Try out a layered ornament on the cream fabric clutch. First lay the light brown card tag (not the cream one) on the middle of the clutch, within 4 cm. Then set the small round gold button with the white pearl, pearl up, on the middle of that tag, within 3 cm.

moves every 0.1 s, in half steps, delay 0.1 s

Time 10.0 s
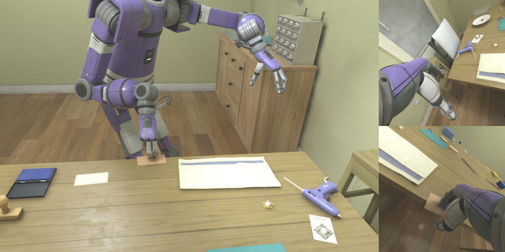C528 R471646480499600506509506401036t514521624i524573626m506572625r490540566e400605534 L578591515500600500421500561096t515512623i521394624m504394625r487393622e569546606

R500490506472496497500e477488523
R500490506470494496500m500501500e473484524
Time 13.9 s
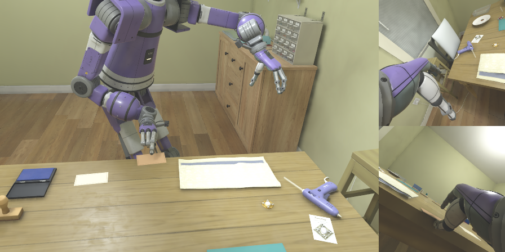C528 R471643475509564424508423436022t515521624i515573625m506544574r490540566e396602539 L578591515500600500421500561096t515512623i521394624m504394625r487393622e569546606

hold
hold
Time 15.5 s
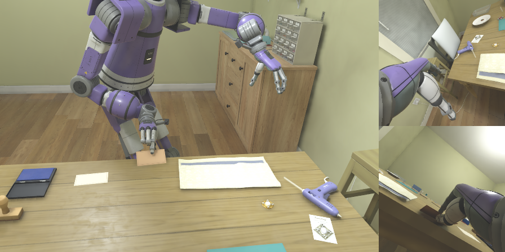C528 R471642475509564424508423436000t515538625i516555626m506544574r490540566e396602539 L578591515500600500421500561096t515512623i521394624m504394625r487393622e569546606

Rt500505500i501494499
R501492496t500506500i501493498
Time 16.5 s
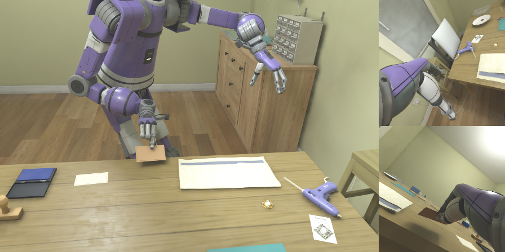C528 R472634471509564424508423436000t515539625i517551626m506544570r490541562e394601538 L578591515500600500421500561096t515512623i521394624m504394625r487393622e569546606

R511498499
R530494495m500500499
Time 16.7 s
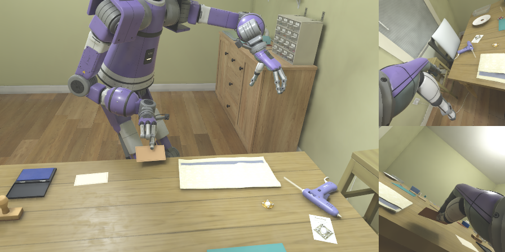C528 R472634470509564424508423436000t515539625i517551626m506544569r490541561e394602538 L578591515500600500421500561096t515512623i521394624m504394625r487393622e569546606

R558490490
R583488484e566534468
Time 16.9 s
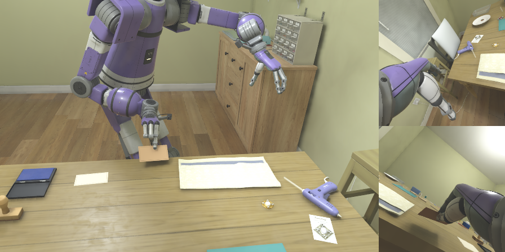C528 R478633470509564424508423436000t515539625i517551626m506544568r490541561e399604538 L578591515500600500421500561096t515512623i521394624m504394625r487393622e569546606

R598490482501496498500e576534456
R604494480502490494500e572528444
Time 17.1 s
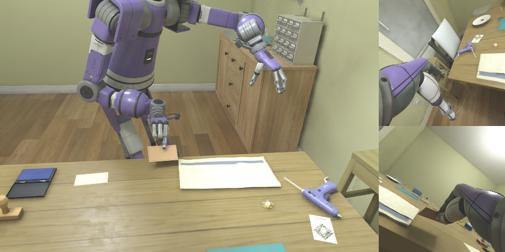C528 R488632467510564424508423436000t515539625i517551626m506544568r490541561e407608532 L578591515500600500421500561096t515512623i521394624m504394625r487393622e569546606

R604498480502486492500e570520444
R607500478502486494500e573514449
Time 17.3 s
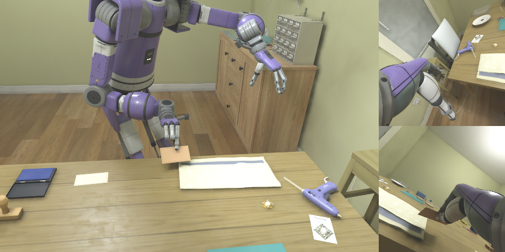C528 R499632465515564425509423437000t515539625i517551626m506544568r490541561e415610527 L578591515500600500421500561096t515512623i521394624m504394625r487393622e570546606

R606500480503486495500e578508446
R608500481504486493500e578502438
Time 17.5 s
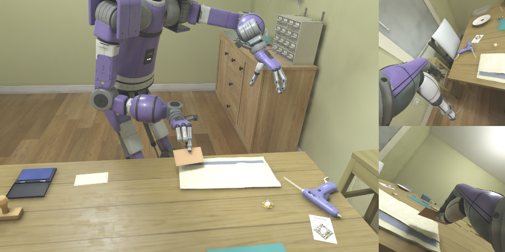C528 R511632463520564426510423436000t515539625i517551626m506544568r490541561e423611521 L578591515500600500421500561096t515512623i521394624m504394625r487393622e569546606

R603500479502486492500e577496442
R601500479502488492500e578492460
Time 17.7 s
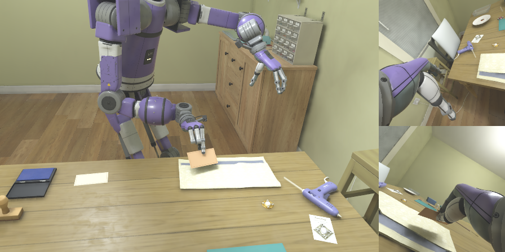C528 R522632461525564427511423437000t515539625i517551626m506544568r490541561e432611515 L578591515500600500421500561096t515512623i521394624m504394625r487393622e570546606

R591506482503488495500
R571518488503490497500
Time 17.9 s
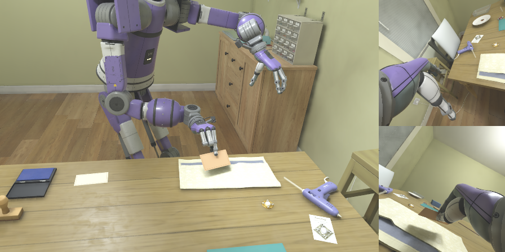C528 R532633459529564429512424437000t515539625i517551626m506544568r490541561e440610512 L578591515500600500421500561096t515512623i521394624m504394625r487393622e569546606

R543530493
R521538497501496498500
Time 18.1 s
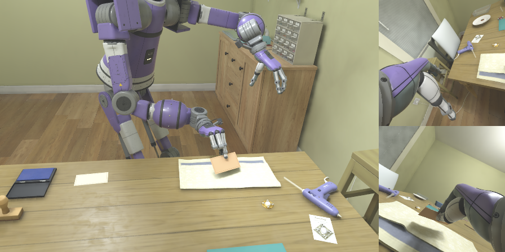C528 R538637458531564430513424436000t515539625i517551626m506544568r490541561e445609512 L578591515500600500421500561096t515512623i521394624m504394625r487393622e569546606

R508532500
R502516501
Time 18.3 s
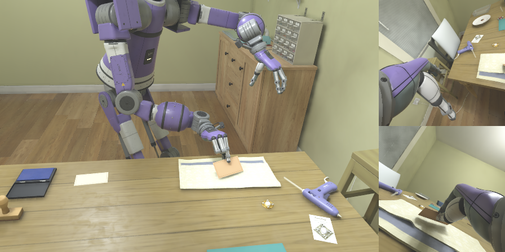C528 R538639458532564430513424437000t515539625i517551625m506544568r490541561e447609512 L578591515500600500421500561096t515512623i521394624m504394625r487393622e569546606

R500504500
hold
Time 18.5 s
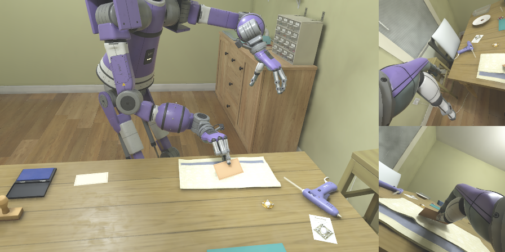C528 R539640458532564430513424437000t515539625i517551625m506544568r490541561e447609512 L578591515500600500421500561096t515512623i521394624m504394625r487393622e569546606

hold
Rt501506498i501496499
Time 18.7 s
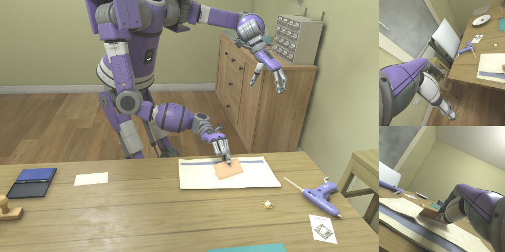C528 R538640458532564430513424437000t515539625i517551625m506544568r490541561e447609512 L578591515500600500421500561096t515512623i521394624m504394625r487393622e569546606

Rt501498499i500505500m500500503r500499502
R500502500t500488499i498518501m500500505r500499505
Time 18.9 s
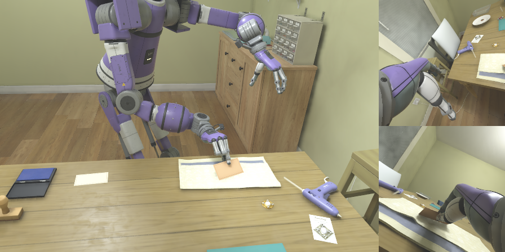C528 R538640458532564430513424437000t515537625i517552626m506544570r490541562e447609512 L578591515500600500421500561096t515512623i521394624m504394625r487393622e569546606

Rt501485499i498520500m500500506r500499505
Rt500487500i498518500
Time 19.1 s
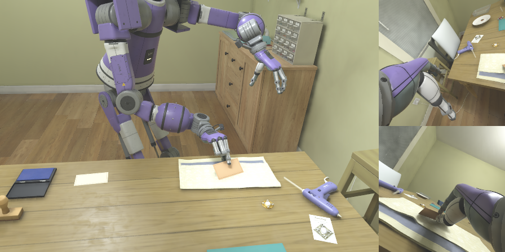C528 R538640458532564430513424437009t515530624i515564627m506544573r490540565e447609512 L578591515500600500421500561096t515512623i521394624m504394625r487393622e569546606

Ri499507499
Rt500498500i500501499
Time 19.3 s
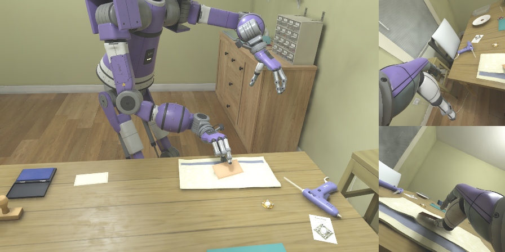C528 R538640458532564430513424437019t515524625i515572626m506544575r490540566e447609512 L578591515500600500421500561096t515512623i521394624m504394625r487393622e569546606

hold
hold
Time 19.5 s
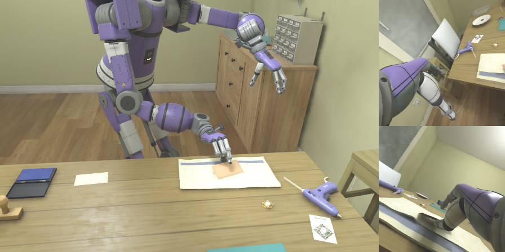C528 R538640458532564430513424437019t515523624i515570625m506544575r490540566e447609512 L578591515500600500421500561096t515512623i521394624m504394625r487393622e569546606

hold
R499500502
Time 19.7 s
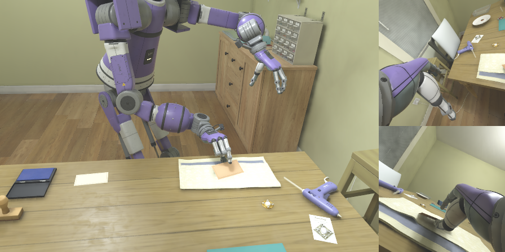C528 R538640458532564430513424437019t515523624i515570625m506544575r490540566e447609512 L578591515500600500421500561096t515512623i521394624m504394625r487393622e569546606

R497502503
R496502507
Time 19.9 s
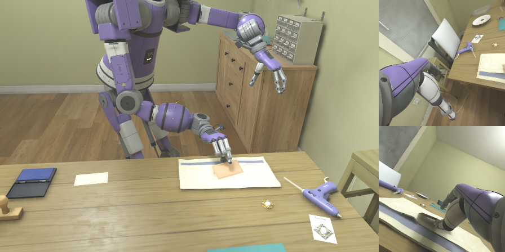C528 R538640458532564430513424437019t515523624i515570625m506544575r490540566e447609512 L578591515500600500421500561096t515512623i521394624m504394625r487393622e569546606

R495502511
R495502517
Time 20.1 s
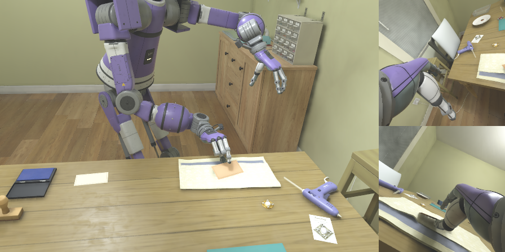C528 R538640459532564430513424437019t515523624i515570625m506544575r490540566e446609513 L578591515500600500421500561096t515512623i521394624m504394625r487393622e569546606

R492500525
R491494527501500502500
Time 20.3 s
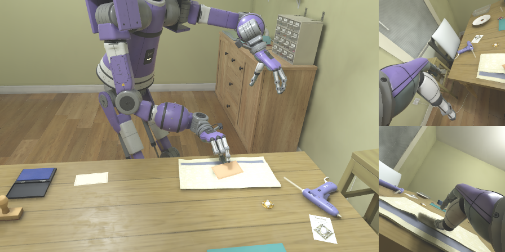C528 R537640461532564430513424437019t515523624i515570625m506544575r490540566e445610514 L578591515500600500421500561096t515512623i521394624m504394625r487393622e569546606

R492490525504500509500
R494484521508498517500
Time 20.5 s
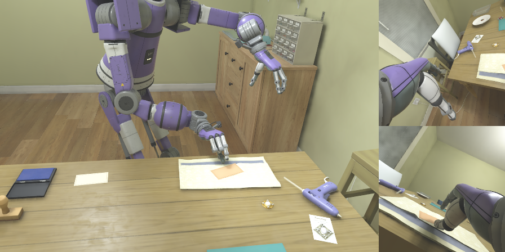C528 R536639464530566431515425436019t515523624i515570625m506544575r490540566e444610515 L578591515500600500421500561096t515512623i521394624m504394625r487393622e569546606

R498480516513498522500e492502500
R506476500517496521500e504496478
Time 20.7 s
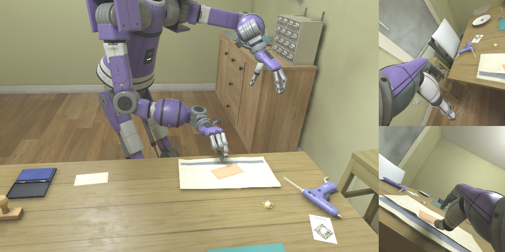C528 R535638466526571434521430432019t515523624i515570625m506544575r490540566e443611516 L578591515500600500421500561096t515512623i521394624m504394625r487393622e569546606

R516474477523494516500e512488455
R525474459528492513500e520480439
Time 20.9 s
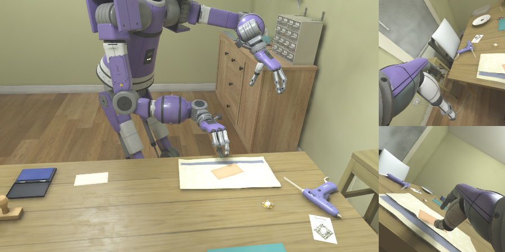C528 R537635465522577441527437428019t515523624i515570625m506544575r490540566e443609512 L578591515500600500421500561096t515512623i521394624m504394625r487393622e569546606

R529474452528492513500e526478441
R530474448528492513500e530478450
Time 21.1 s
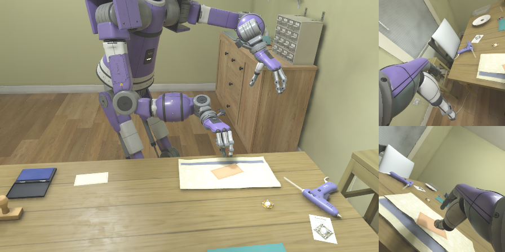C528 R540633460520584449532445423019t515523624i515570625m506544575r490540566e446607505 L578591515500600500421500561096t515512623i521394624m504394625r487393622e569546606

R530474448530492512500
R526476455527492509500
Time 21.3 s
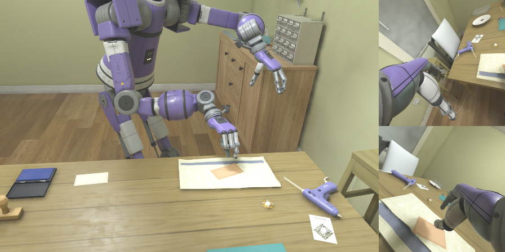C528 R543631455517590459536456418019t515523624i515570625m506544575r490540566e450605501 L578591515500600500421500561096t515512623i521394624m504394625r487393622e569546606

R521480466521494507500
R512486476513496505500
